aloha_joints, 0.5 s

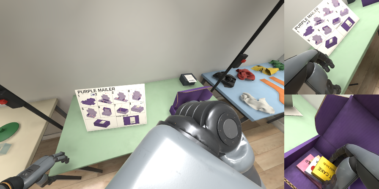R joints -57 -2 51 128 61 -56 -28, 72 -566 61, 3 -2 -100, 86 -50 3, 50, tips 17 11 124, 26 79 125, 6 78 125, -14 42 57. L joints -7 30 -14 136 48 -85 -25, 409 149 126, 0 0 -100, -47 88 0, 48, tips 17 -15 124, 26 -79 124, 6 -79 125, -13 -40 66. Torso joints 653. Base. Head -51 48. Camera 100 -61 666, 42 -52 -74, -77 -63 0
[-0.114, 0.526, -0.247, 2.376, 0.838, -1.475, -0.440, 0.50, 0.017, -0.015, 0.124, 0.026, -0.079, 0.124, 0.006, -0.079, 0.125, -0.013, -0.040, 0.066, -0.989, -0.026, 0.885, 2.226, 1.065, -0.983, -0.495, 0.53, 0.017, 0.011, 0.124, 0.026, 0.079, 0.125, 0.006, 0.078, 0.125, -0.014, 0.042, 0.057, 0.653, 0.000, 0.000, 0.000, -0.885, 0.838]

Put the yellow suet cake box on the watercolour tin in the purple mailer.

[-0.113, 0.526, -0.249, 2.376, 0.837, -1.476, -0.439, 0.50, 0.016, -0.015, 0.124, 0.027, -0.079, 0.124, 0.006, -0.078, 0.124, -0.013, -0.040, 0.066, -0.978, -0.027, 0.873, 2.201, 1.057, -0.968, -0.511, 0.37, 0.019, 0.033, 0.121, 0.025, 0.069, 0.124, 0.006, 0.067, 0.123, -0.013, 0.042, 0.057, 0.653, 0.000, 0.000, 0.000, -0.884, 0.838]
